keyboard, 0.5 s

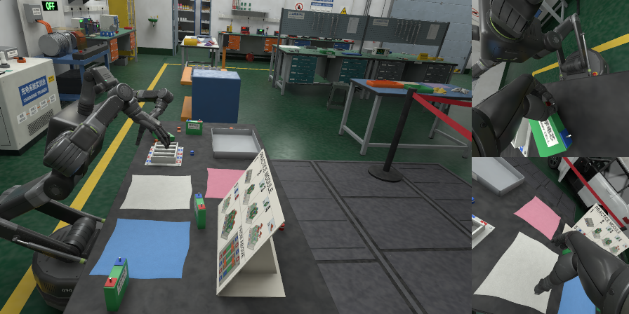R -297 507 1119, 0 100 0, 100 0 6, 96, tips 15 -12 123, 21 106 124, 4 106 125, -13 107 122, -28 104 102. L -428 674 1648, 17 97 -20, 76 0 65, 0, tips 15 -37 124, 17 -53 125, 6 -44 64, -10 -41 57, -22 -41 52. Base. Camera 1513, 3 44 90, 100 -8 0

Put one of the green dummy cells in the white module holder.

L> d1 r7 s1 i3 j3 middle 0 -1 -1 ring -1 -3 -2 little 0 -1 -1
